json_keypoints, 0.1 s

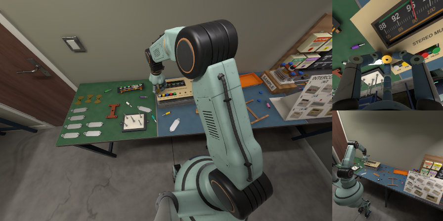R 534 214 131, -1 -1 -100, -83 -56 1, 28, tips 0 -23 146, 19 11 146, -19 11 146. Base. Head -5 60. Camera 35 204 713, 50 -4 -87, -9 -100 0
{"arm": {"points": [535.4, 215.1, 250.9, 554.1, 227.7, 130.5, 514.0, 200.6, 131.2], "thumb": [0.0, -22.6, 146.0], "index": [18.8, 10.8, 146.1], "middle": [-19.5, 10.6, 145.9]}, "base": [0.0, 0.0, 0.000], "head": [-0.087, 1.049]}

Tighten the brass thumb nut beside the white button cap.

{"arm": {"points": [535.5, 216.1, 250.1, 555.4, 229.5, 129.7, 512.9, 200.7, 130.4], "thumb": [0.0, -23.8, 147.0], "index": [20.5, 11.6, 146.8], "middle": [-20.5, 12.0, 146.7]}, "head": [-0.090, 1.046]}
